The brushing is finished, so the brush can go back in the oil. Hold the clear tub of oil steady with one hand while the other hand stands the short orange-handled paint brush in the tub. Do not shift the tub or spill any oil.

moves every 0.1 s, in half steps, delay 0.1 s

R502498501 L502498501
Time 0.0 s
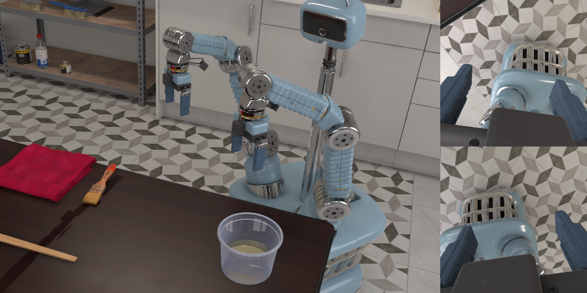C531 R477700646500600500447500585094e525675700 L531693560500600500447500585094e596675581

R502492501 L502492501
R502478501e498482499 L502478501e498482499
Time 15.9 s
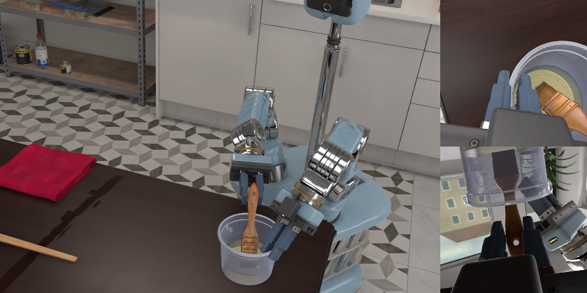C531 R530678493501516401600504502023e543681629 L537687459450574456433500575012e595669556

R500504500
hold
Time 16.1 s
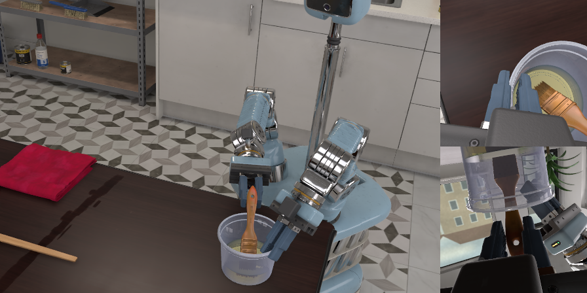C531 R530679492500516401600503501023e543682629 L537687459450574456433500575012e595669556

hold
hold
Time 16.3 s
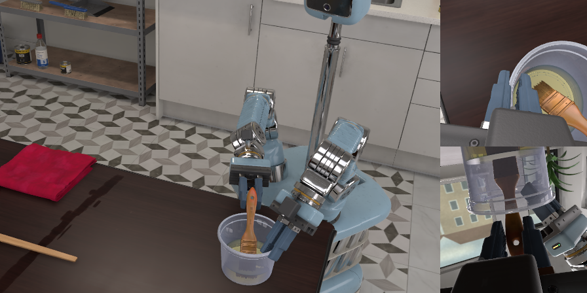C531 R530680492500516401600504501023e543682629 L537687459450574456433500575012e595669556

R502496504500500500519
hold
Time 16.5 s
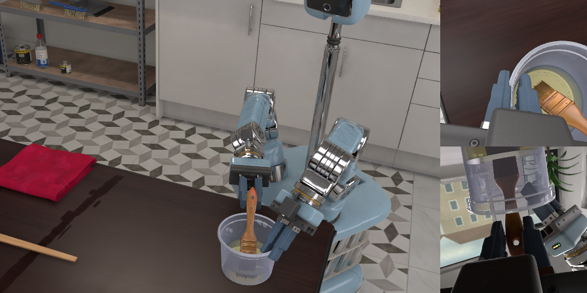C531 R530680492500516401600504501023e543682629 L537687459450574456433500575012e595669556

hold
hold
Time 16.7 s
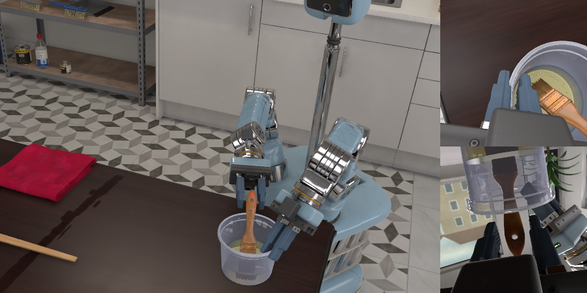C531 R530680492500516401600504501042e543682629 L537687459450574456433500575012e595669556

hold
hold
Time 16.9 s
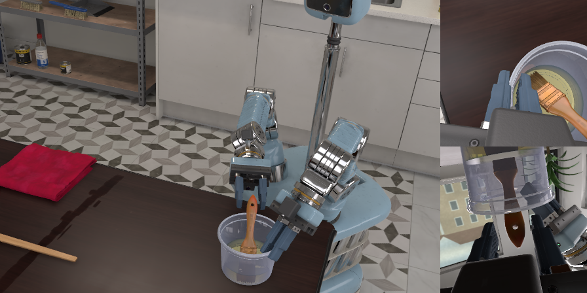C531 R530680492500516401600504501042e543682629 L537687459450574456433500575012e595669556

R500496507
R499494516
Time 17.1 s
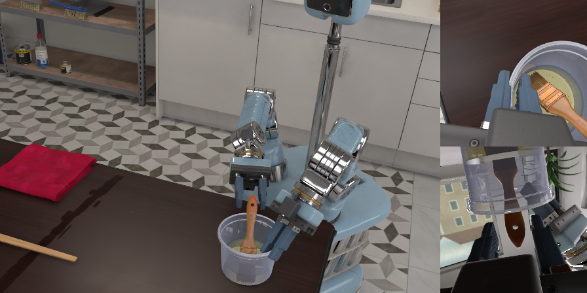C531 R530680492500516401600504501042e543682629 L537687459450574456433500575012e595669556

R499492533
R501490554
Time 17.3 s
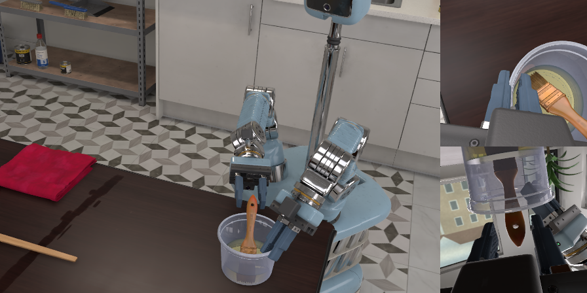C531 R530679494500516401600504501042e542678632 L537687459450574456433500575012e595669556

R503492577
R503494594
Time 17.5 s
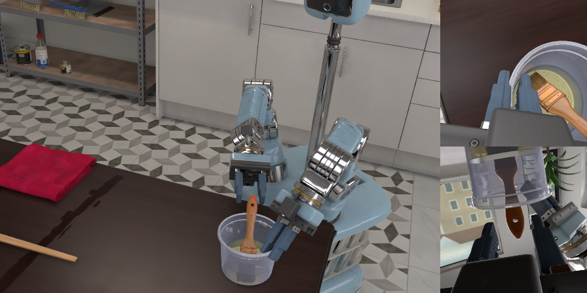C531 R530679500500516401600504501042e538671640 L537687459450574456433500575012e595669556

R505494603 L501496503500500500524
R507496607
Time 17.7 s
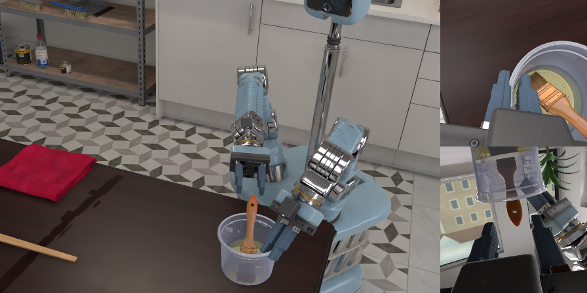C531 R531678510500516401600504501042e533665651 L537687459450574456433500575012e595669556

R505498591
R505498567
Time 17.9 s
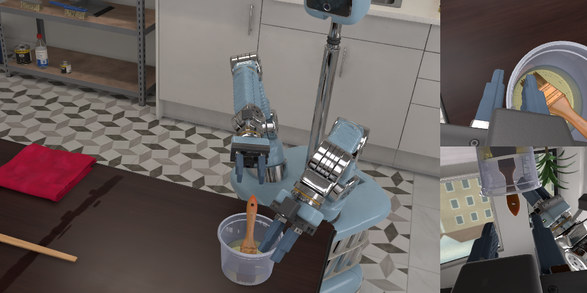C531 R531678520500516401600504501042e529661660 L537687459450574456433499575036e595669556

R503498538 L501496503
R500498517
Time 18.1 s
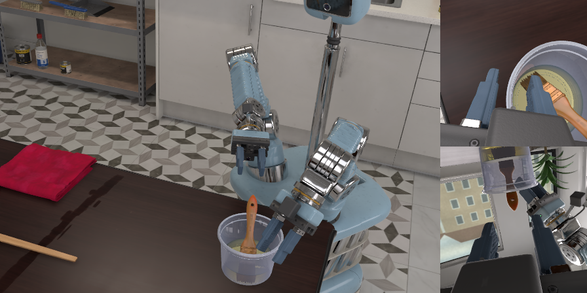C531 R532678526500516401600504501042e528660664 L537687459450574456433499575036e595669556

L502492504
L505486506
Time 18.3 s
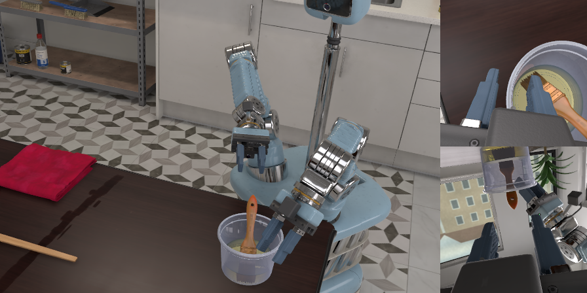C531 R532678527500516401600504501042e528660665 L537687459450574456433499575036e595669556

L509474511
L514462515
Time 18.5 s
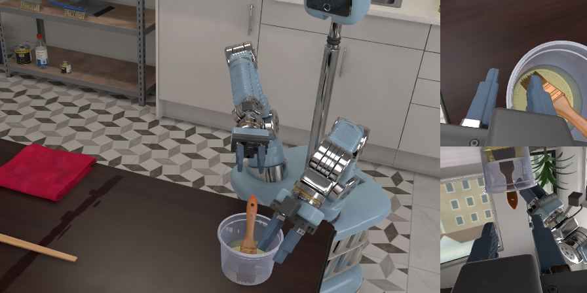C531 R532678527500516401600504501042e528660665 L538686460450575456433499575036e595669556

L520456524
L528454536
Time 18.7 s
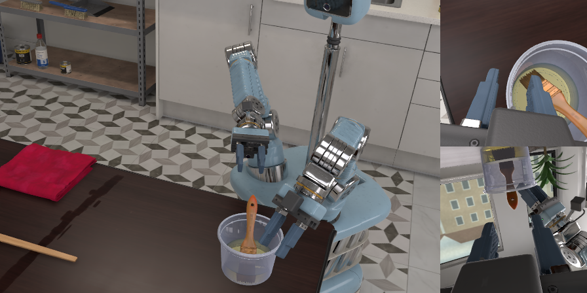C531 R532678527500516401600504501042e528660665 L539682461450574456433500574036e596668557

L537456552
L545458562
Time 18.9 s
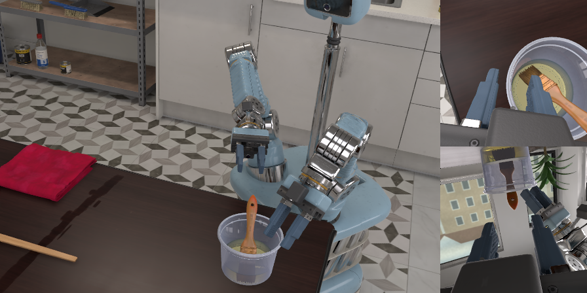C531 R532678527500516401600504501042e528660665 L543678465450574456433500574036e600665562

L548462567
L548464567
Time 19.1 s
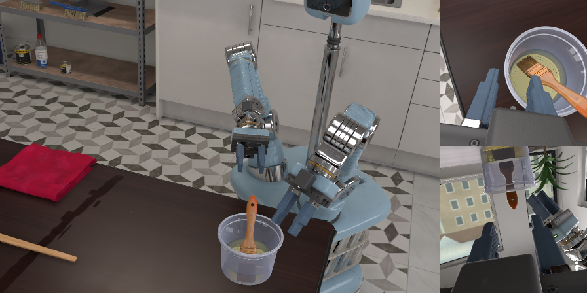C531 R532678527500516401600504501042e528660665 L547674472450574455433500574036e607661568

L541470557
L528476544
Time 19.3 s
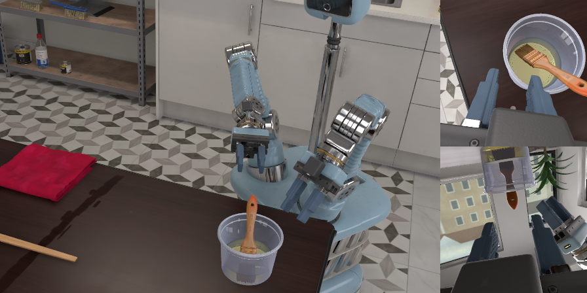C531 R532678527500516401600504501042e528660665 L552671478450574455433500574036e613658573

L515484527
hold
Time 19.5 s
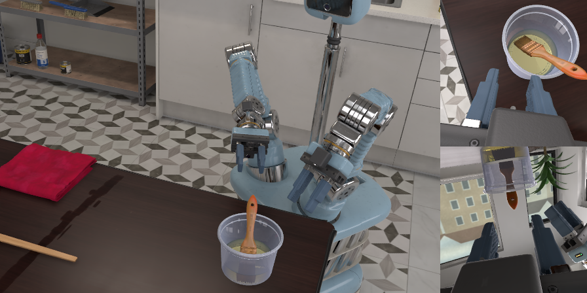C531 R532678527500516401600504501042e528660665 L555669482450574455433500574036e616658574

L504496505
hold
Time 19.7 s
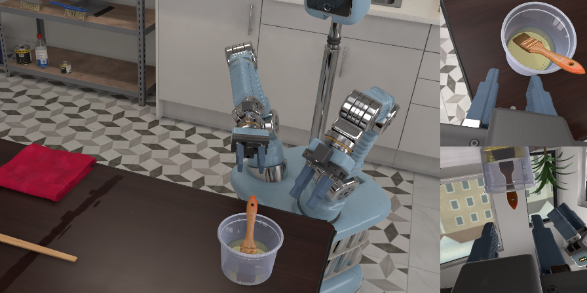C531 R531678527500516401600504501042e528660665 L555669483450574456433500575036e616658575

hold
hold
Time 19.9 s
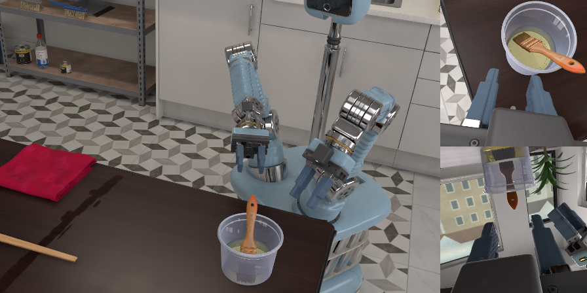C531 R532678527500516401600504501042e528660665 L555669483450574456433500575036e616658575

hold
hold
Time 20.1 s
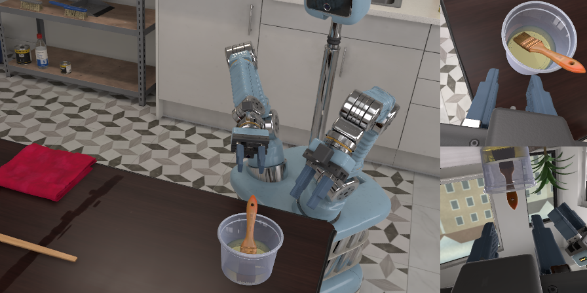C531 R532678527500516401600504501042e528660665 L555669483450574456433500575036e616658575

hold
hold
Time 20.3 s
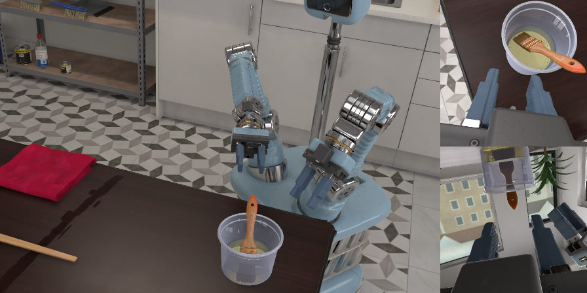C531 R532678527500516401600504501042e528660665 L555669483450574456433500575036e616658575

hold
hold
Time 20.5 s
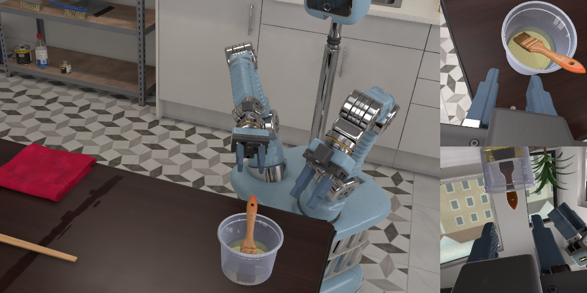C531 R532678527500516401600504501042e528660665 L555669483450574456433500575036e616658575

hold
hold
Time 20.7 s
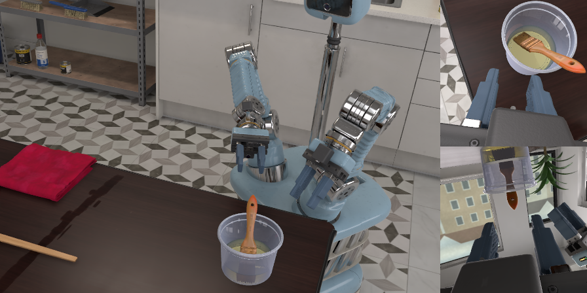C531 R532678527500516401600504501042e528660665 L555669483450574456433500575036e616658575

done
